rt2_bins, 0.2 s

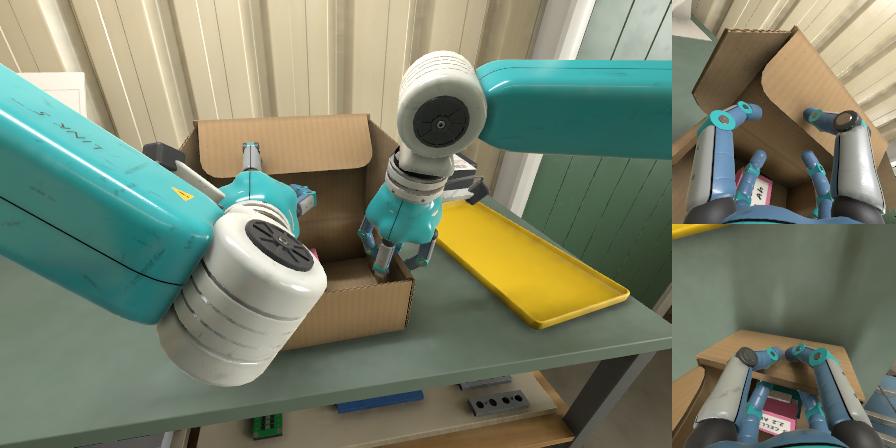R 477 -150 57, 27 2 -96, -73 66 -19, 12, tips 0 -11 123, 11 0 122, 0 14 122, -13 0 121. L 511 8 154, 99 0 -16, 16 0 99, 62, tips 0 36 123, 40 0 123, 0 -39 123, -39 0 123. Base. Head -11 30. Camera 165 -17 305, 85 -17 -50, -19 -98 0

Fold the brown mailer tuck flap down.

0 128 128 128 128 128 128 255 128 128 128 128 128 128 127 128 127 128 128 128 128 128 128 128 128 128 143 128 127 128 128 128 128 128 128 128 128 128 128 128 128 128 128 128
